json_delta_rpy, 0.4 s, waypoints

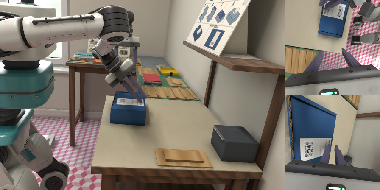R 506 17 88, 69 -10 -71, 71 -9 70, 19. L 449 244 151, 3 -17 -99, -98 -21 0, 80. Base. Camera 322 -928 424, 18 93 -32, 98 -16 9

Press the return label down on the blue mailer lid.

{"right": {"position": {"x": -1.0, "y": -0.5, "z": 17.0}, "rotation": {"roll": 0.5, "pitch": 0.8, "yaw": 0.0}, "grip": 0.27}, "left": {"position": {"x": 0.2, "y": 0.1, "z": -0.6}}, "base": {"forward": -0.1, "left": 0.0, "turn_left": 0.0}}
